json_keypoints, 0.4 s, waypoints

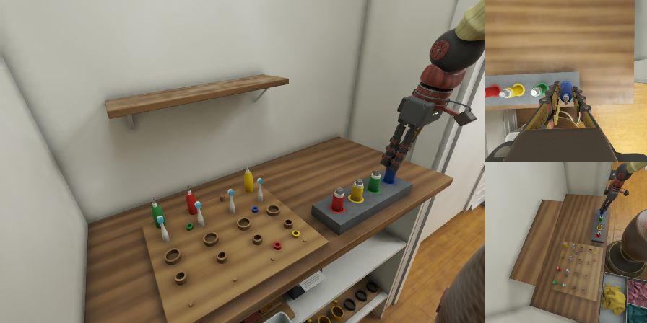R 397 -154 106, 20 -4 -98, -19 -98 0, 24. Base. Camera 220 510 432, 70 -54 -47, -64 -76 -7
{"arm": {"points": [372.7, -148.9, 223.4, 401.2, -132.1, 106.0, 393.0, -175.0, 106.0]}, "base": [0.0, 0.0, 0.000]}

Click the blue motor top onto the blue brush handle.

{"arm": {"points": [373.3, -149.0, 232.1, 399.2, -143.0, 114.6, 395.4, -163.0, 114.5]}, "base": [0.1, 0.1, 0.000]}
